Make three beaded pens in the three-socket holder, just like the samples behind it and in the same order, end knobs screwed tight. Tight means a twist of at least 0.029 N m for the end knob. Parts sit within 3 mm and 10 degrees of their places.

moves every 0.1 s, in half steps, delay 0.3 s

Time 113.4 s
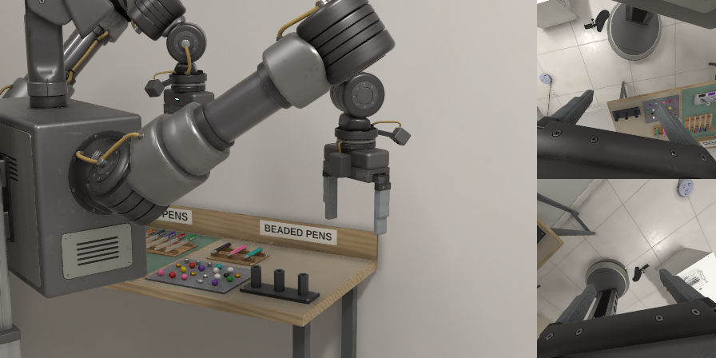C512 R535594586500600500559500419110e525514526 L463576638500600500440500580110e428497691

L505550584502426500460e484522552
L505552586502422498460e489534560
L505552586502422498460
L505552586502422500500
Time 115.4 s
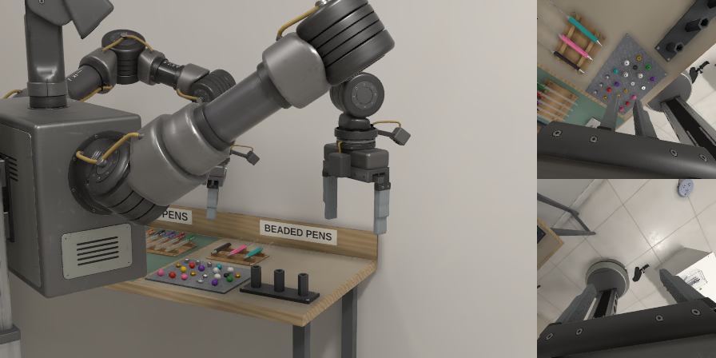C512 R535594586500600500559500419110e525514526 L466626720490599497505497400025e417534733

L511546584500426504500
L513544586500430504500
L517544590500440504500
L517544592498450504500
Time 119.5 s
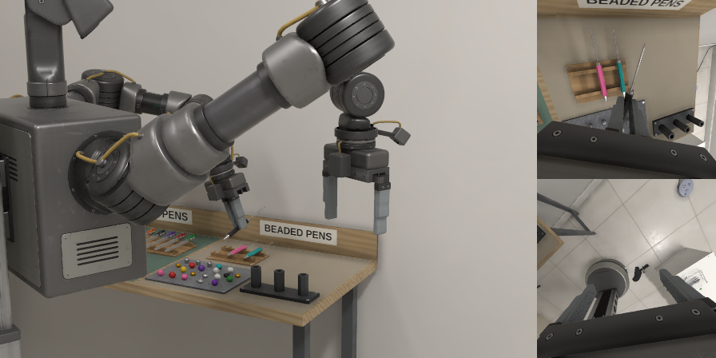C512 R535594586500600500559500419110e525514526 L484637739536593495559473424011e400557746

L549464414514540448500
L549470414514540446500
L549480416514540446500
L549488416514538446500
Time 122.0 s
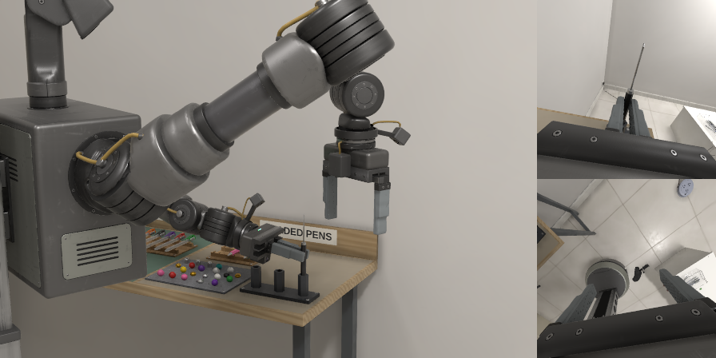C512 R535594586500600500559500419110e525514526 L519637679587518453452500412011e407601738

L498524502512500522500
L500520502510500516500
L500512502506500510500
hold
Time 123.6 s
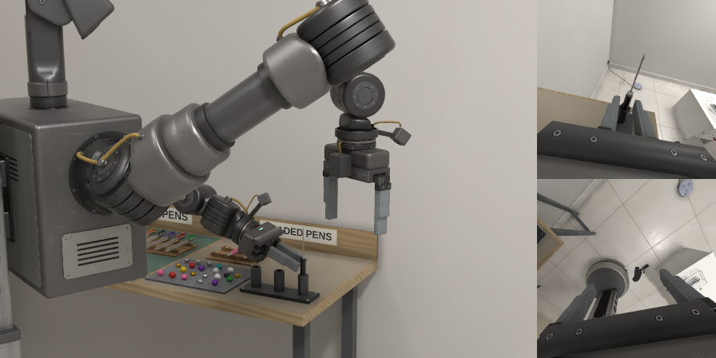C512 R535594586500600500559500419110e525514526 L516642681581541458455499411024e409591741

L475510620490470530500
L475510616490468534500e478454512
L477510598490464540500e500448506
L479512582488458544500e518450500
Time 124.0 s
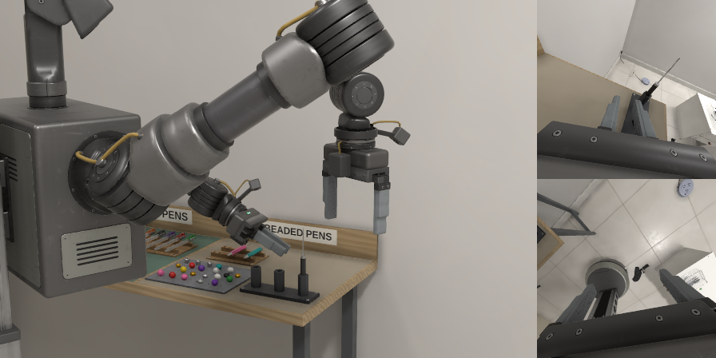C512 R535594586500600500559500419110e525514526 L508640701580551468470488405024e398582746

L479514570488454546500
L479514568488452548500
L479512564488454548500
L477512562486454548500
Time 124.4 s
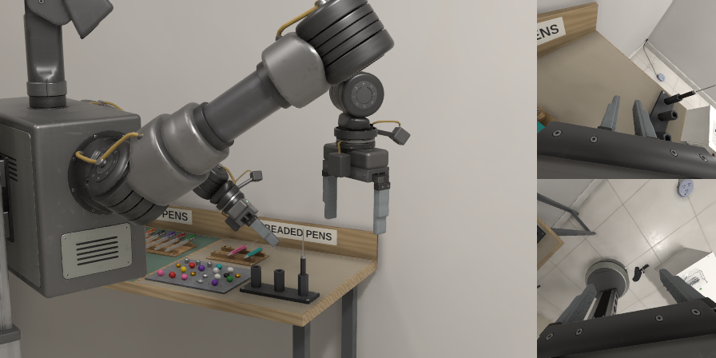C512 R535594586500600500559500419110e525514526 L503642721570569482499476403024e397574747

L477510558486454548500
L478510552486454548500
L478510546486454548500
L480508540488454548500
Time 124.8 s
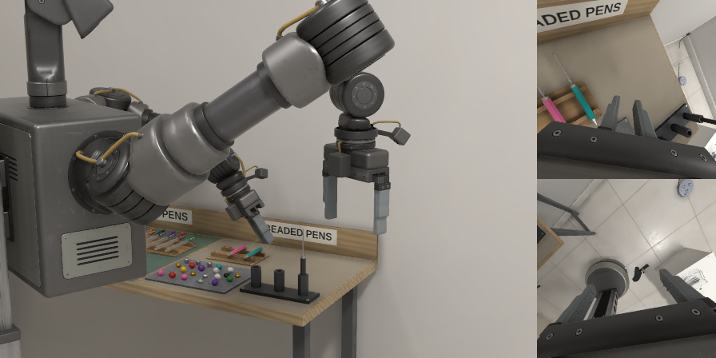C512 R535594586500600500559500419110e525514526 L499645734549587494537473411024e406566745

L480508534488456548500
L482508526488458544500e619502411
L486506518490466536500e613510407
L492502512494476526500e593518411
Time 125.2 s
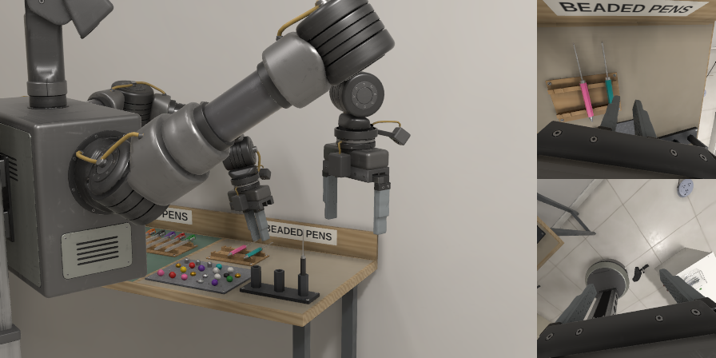C512 R535594586500600500559500419110e525514526 L494646744520598496570483431024e422562737

L498498508e557522439
L502494504500496504500e526512472
Le506504496
hold
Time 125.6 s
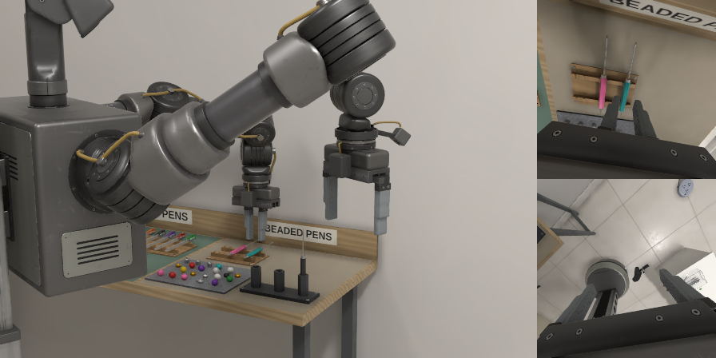C512 R535594586500600500559500419110e525514526 L491648749497600491587498451024e442564721

hold
L500516498e496504504
L498530498e494510508
L496540500e494518506
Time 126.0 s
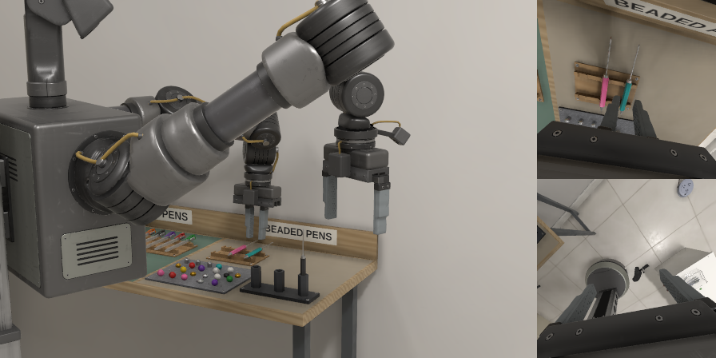C512 R535594586500600500559500419110e525514526 L491647749495599491588500453024e446565717

L496538502500498500500e498522502
L498534500e500522498
L500528498
L500516500
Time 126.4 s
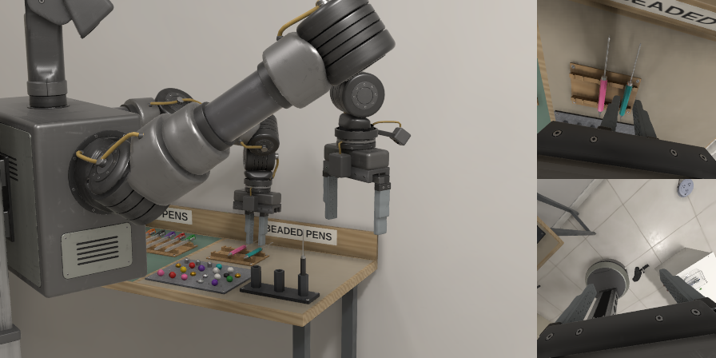C512 R535594586500600500559500419110e525514526 L491652749495599491588500452024e445567718

hold
hold
L500500500500500500485
hold
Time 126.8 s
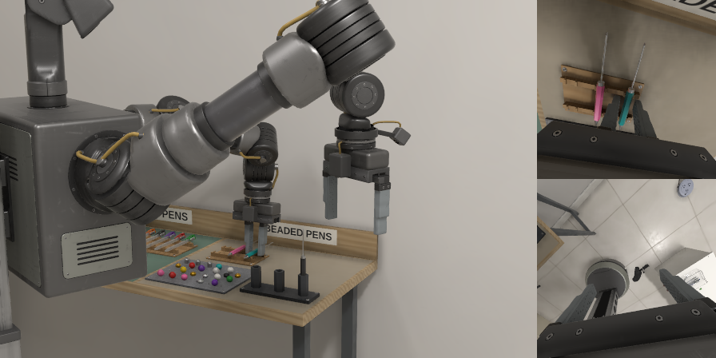C512 R535594586500600500559500419110e525514526 L491657749495599491588500453024e445571718

hold
hold
hold
hold
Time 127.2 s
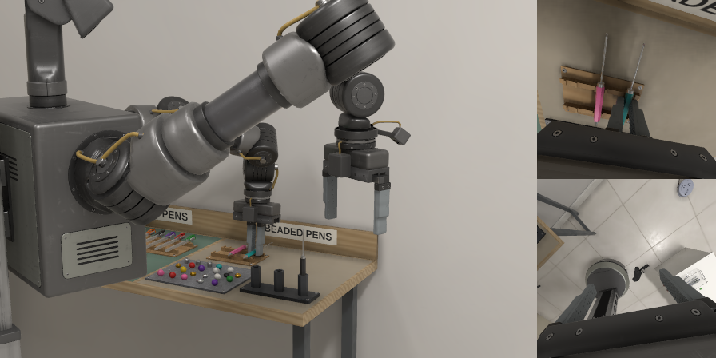C512 R535594586500600500559500419110e525514526 L491657749495599491588500453011e445571718

L498478494500502496500
L498460486502506492500
L504450476506514482500
L510456466508522470500e399464585
L518458458512530460500e387480585
L522462448514534452500e391494571
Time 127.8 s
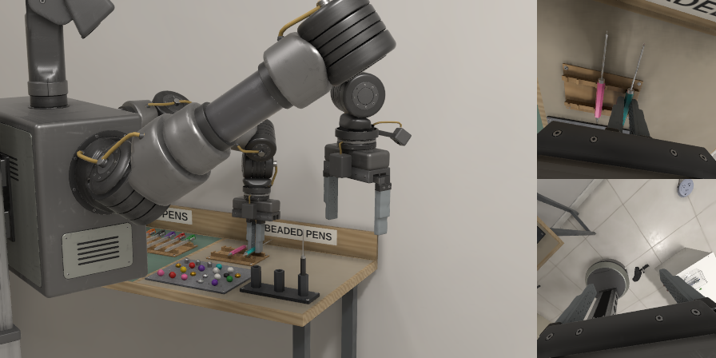C512 R535594586500600500559500419110e525514526 L491654748497600491588498452011e441567722

L523464436514538450500e400504557
L523464430514538448500e410508545
L521466428514538448500e418520537
L519464428514538448500e426526531
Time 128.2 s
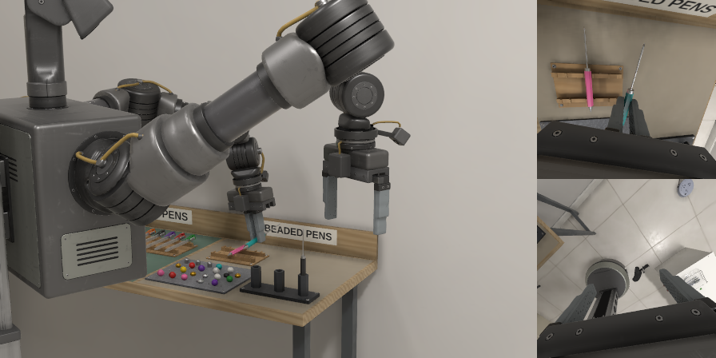C512 R535594586500600500559500419110e525513526 L494645739525597499572481433011e416561740

L519462430514540448500e434528525
L517468428516540448500
L517470428516540448500
L517468432516540448500
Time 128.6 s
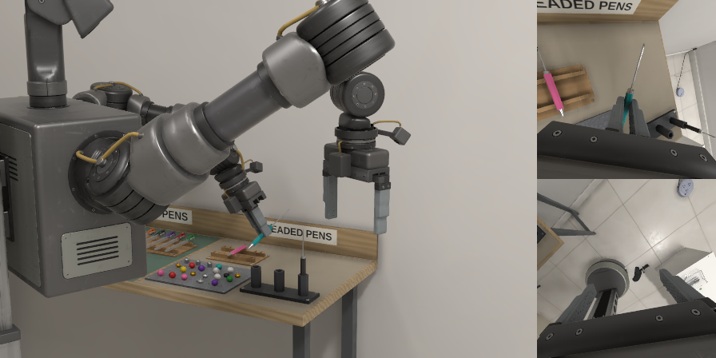C512 R535594586500600500559500419110e525513526 L498638727553585498547469417011e404564745

L515472436514540448500
L513476438514540448500
L511480440516540448500
L510484444516538448500
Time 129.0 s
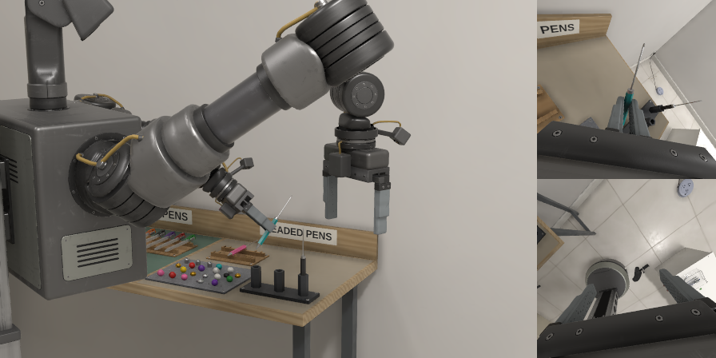C512 R535594586500600500559500419110e525514526 L502631713577562489512469406011e394572748

L509492438514538448500
L509504424514534452500e516562482
L507516422512530460500e528560478
L505528438508522470500e526554478
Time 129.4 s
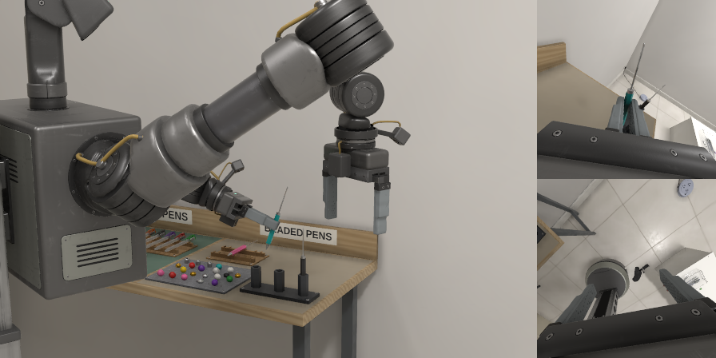C512 R535594586500600500559500419110e525514526 L505626701589535472478481404011e388584748

L502530462506514482500
L500518482502508490500
hold
hold
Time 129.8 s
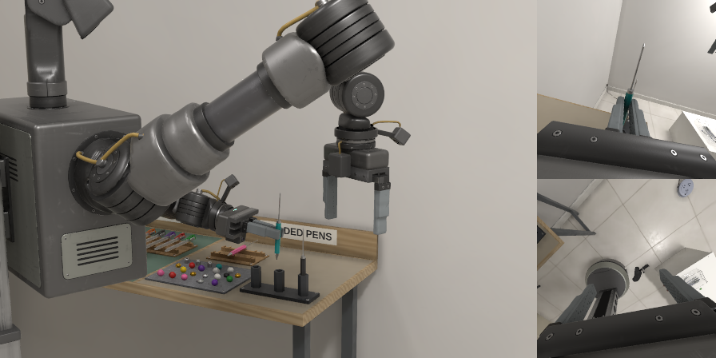C512 R535594586500600500559500419110e525514526 L506628688589514456456497410011e391596744

hold
L502512500
L502524500
L502530498
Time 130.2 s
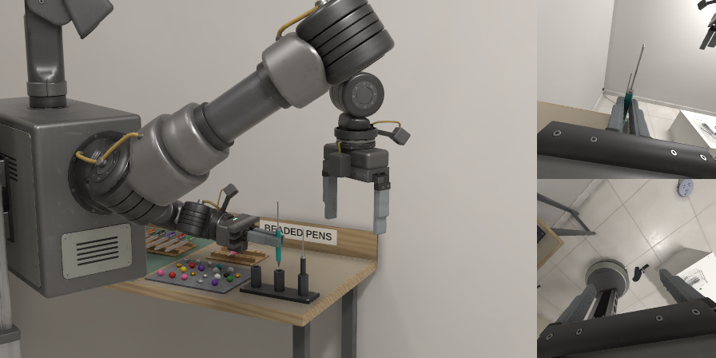C512 R535594586500600500559500419110e525514526 L506630686588510453453500412011e392599743

L500528498500500502500
L500528500
L500530500502500504500
L500532502506498508500
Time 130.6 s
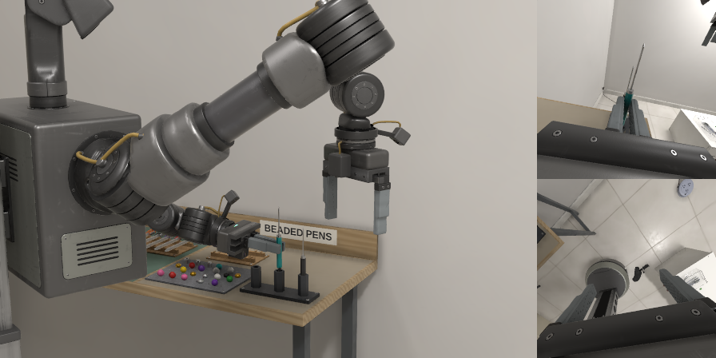C512 R535594586500600500559500419110e525514526 L507636686588511453453500412011e393601742

L500542502508498514497
L500538504508500514500
L500522502506500512500
L500514502
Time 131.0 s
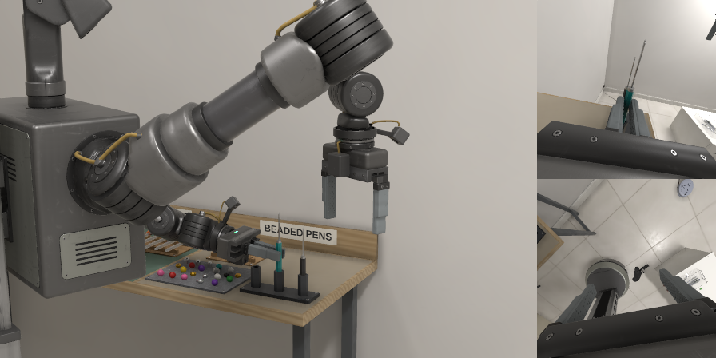C512 R535594586500600500559500419110e525514526 L506640685587514454453501412012e394602741

hold
hold
hold
hold
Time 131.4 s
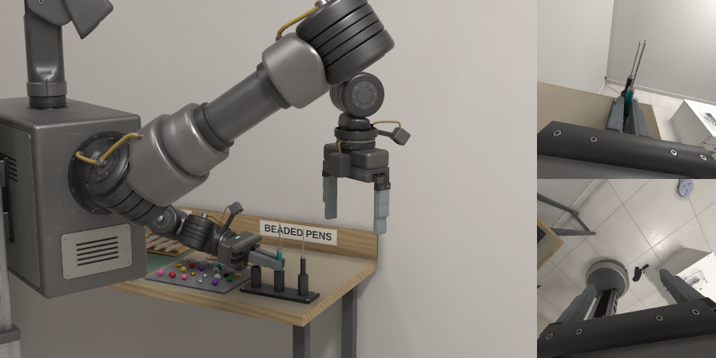C512 R535594586500600500559500419110e525514526 L507644685586521454453500412011e395602741

hold
L500500502500500500514
hold
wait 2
L490496504500498502500
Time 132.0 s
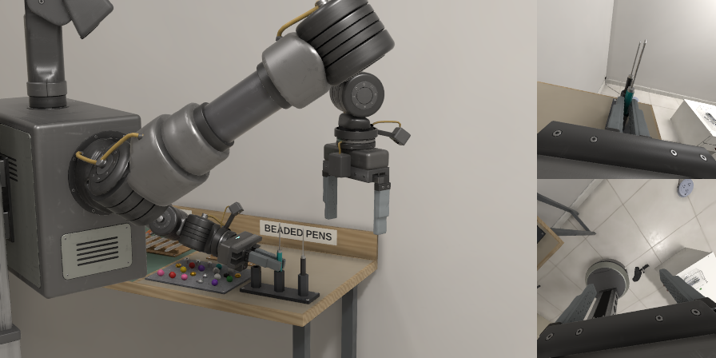C512 R535594586500600500559500419110e525514526 L507644686586521454453500412018e395602741

L470490514500496506500
L456488532496490512500
L452490552492482522500
L461496564490474534500e456446524
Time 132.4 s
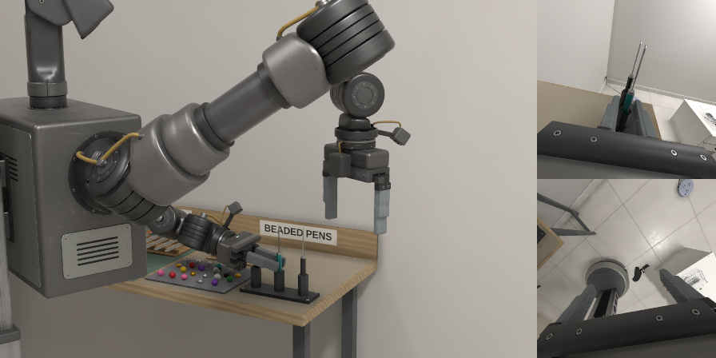C512 R535594586500600500559500419110e525514526 L505644686587521455454500411025e394601742

L475502572488466542500
L485506576486462546500
L487510576484460548500
L485508578486460550500
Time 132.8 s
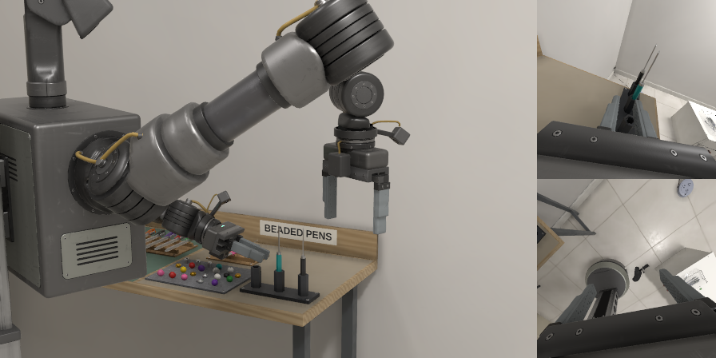C512 R535594586500600500559500419110e525514526 L497642697587535465467488406025e385594746

L483510576486460550500
L483508576486460550500
L483510574484460550500
L483508572484460550500e556440494
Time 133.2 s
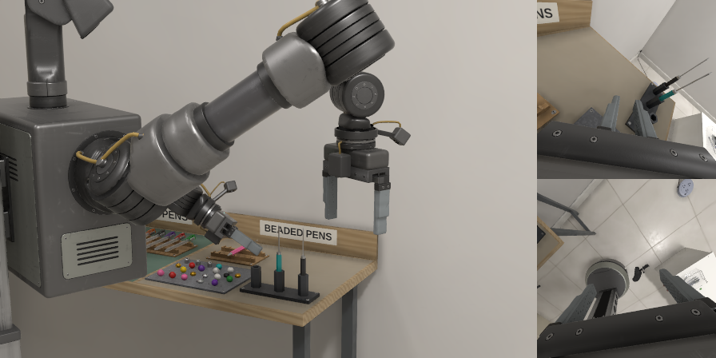C512 R535594586500600500559500419110e525514526 L494644712579559483500473404025e384583749

L481508572486460550500e560442491
L479506570486462550500
L479506568486462550500
L479506568484460550500
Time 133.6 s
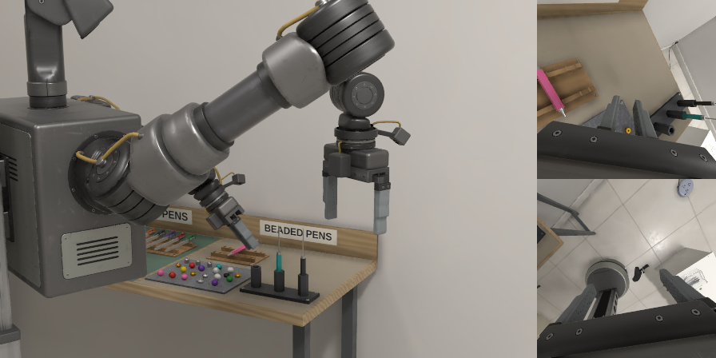C512 R535594586500600500559500419110e525514526 L490646727558581495536469412025e391572749

L479506568484460552500
L479506564486462550500
L479506558486462548500
L482506548488468540500e607490437
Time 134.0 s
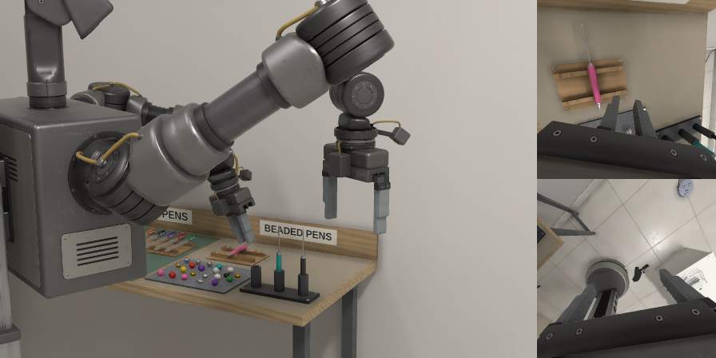C512 R535594586500600500559500419110e525514526 L486646741530596498567478429025e404564745

L488504536490476532500e603498435
L494500526494484520500
hold
hold
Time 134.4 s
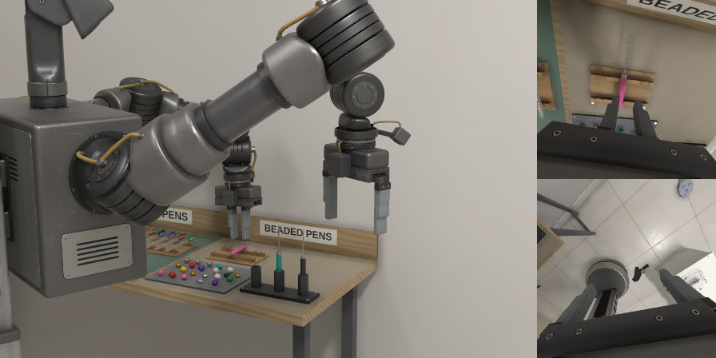C512 R535594586500600500559500419110e525514526 L481648753499600491587497450025e429561733

L498500500
hold
L500502500
L502514500
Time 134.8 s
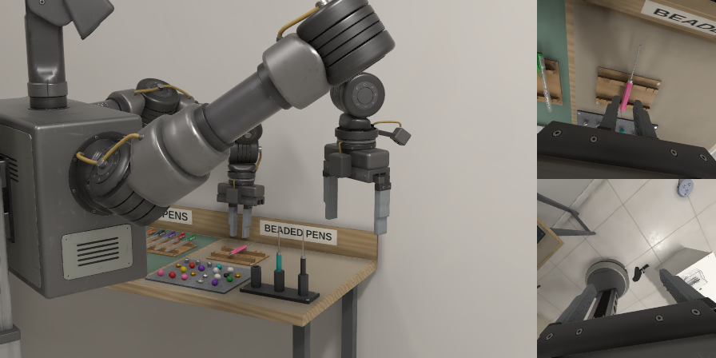C512 R535594586500600500559500419110e525514526 L481647754495599490588500453025e433562729

L500528500
L500536498
L500536500
L500532500502500500500
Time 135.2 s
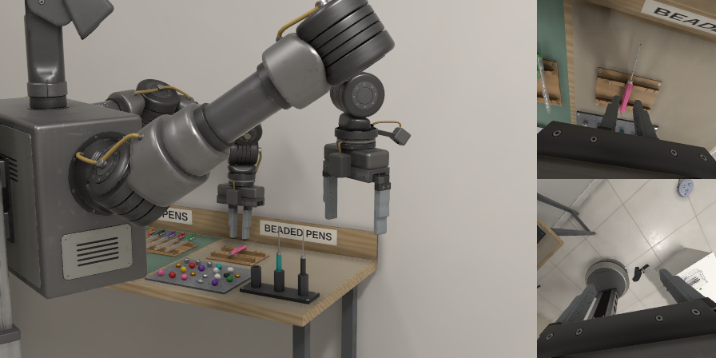C512 R535594586500600500559500419110e525514526 L481649754495599490588500453025e434562729

L500526500
L500516498
hold
hold
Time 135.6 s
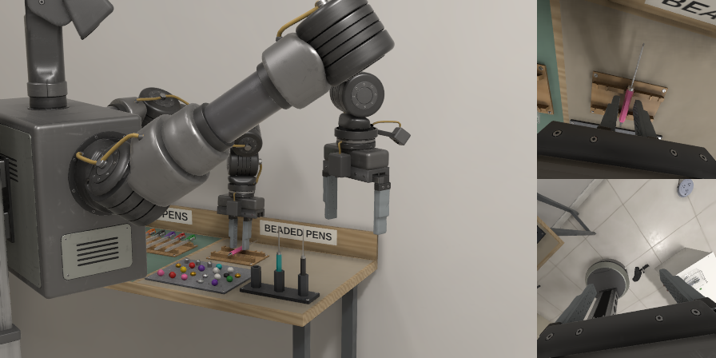C512 R535594586500600500559500419110e525514526 L481656754495599491588500453025e434567728

L500500502500500500484
hold
L500500500
hold
